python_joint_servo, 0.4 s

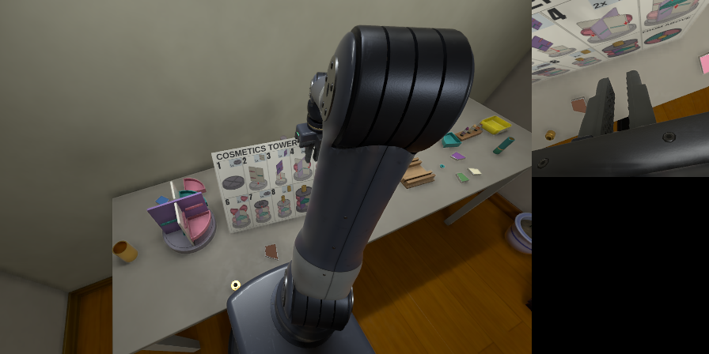R joints 30 19 96 0 66 -21, 390 -190 261, 0 0 -100, -15 -99 0, 15. Torso joints 521. Base. Camera 10 125 760, 57 -25 -78, -39 -92 0
arm.servo_j([0.524, 0.325, 1.673, -0.003, 1.146, -0.368])
arm.gripper.move(0.015)
torso.move(0.521)
base.move(0.000, 0.000, 0.000)

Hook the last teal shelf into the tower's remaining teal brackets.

base.move(0.000, -0.088, 0.002)
